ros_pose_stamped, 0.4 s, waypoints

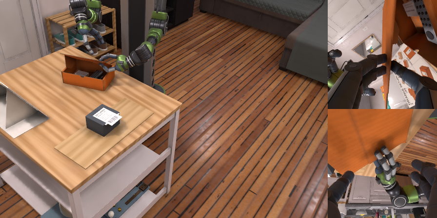R 609 -10 233, 0 50 -87, -100 -1 0, 101, tips 0 -60 145, 12 58 147, -12 58 147. L 610 18 153, 4 -100 -3, 65 5 -76, 0, tips 0 19 143, 12 1 145, -12 3 144. Base. Camera 1998 661 1051, -76 -15 -63, -24 97 6
right_pose: {position: {x: 0.6088, y: -0.0097, z: 0.2325}, orientation: {x: -0.685, y: 0.681, z: 0.184, w: 0.183}}
right_gripper: {position: 0.1006}
right_thumb: {thumb_x: 0.0000, thumb_y: -0.0597, thumb_z: 0.1454}
right_index: {index_x: 0.0115, index_y: 0.0582, index_z: 0.1466}
right_middle: {middle_x: -0.0115, middle_y: 0.0579, middle_z: 0.1467}
left_pose: {position: {x: 0.6096, y: 0.0179, z: 0.1535}, orientation: {x: 0.237, y: 0.678, z: -0.648, w: 0.253}}
left_gripper: {position: 0.0004}
left_thumb: {thumb_x: 0.0000, thumb_y: 0.0194, thumb_z: 0.1433}
left_index: {index_x: 0.0115, index_y: 0.0012, index_z: 0.1453}
left_middle: {middle_x: -0.0115, middle_y: 0.0026, middle_z: 0.1441}
base: {forward: 0.0000, left: 0.0000, turn_left: 0.000}

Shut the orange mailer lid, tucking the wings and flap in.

right_pose: {position: {x: 0.6263, y: -0.0101, z: 0.2210}, orientation: {x: -0.685, y: 0.681, z: 0.185, w: 0.182}}
right_gripper: {position: 0.1009}
right_thumb: {thumb_x: 0.0000, thumb_y: -0.0595, thumb_z: 0.1454}
right_index: {index_x: 0.0115, index_y: 0.0587, index_z: 0.1467}
right_middle: {middle_x: -0.0115, middle_y: 0.0582, middle_z: 0.1466}
left_pose: {position: {x: 0.6094, y: 0.0179, z: 0.1525}, orientation: {x: 0.238, y: 0.679, z: -0.647, w: 0.254}}
left_gripper: {position: 0.0000}
left_thumb: {thumb_x: 0.0000, thumb_y: -0.0027, thumb_z: 0.1326}
left_index: {index_x: 0.0115, index_y: 0.0219, index_z: 0.1325}
left_middle: {middle_x: -0.0115, middle_y: 0.0200, middle_z: 0.1333}
base: {forward: 0.0000, left: -0.0003, turn_left: 0.000}
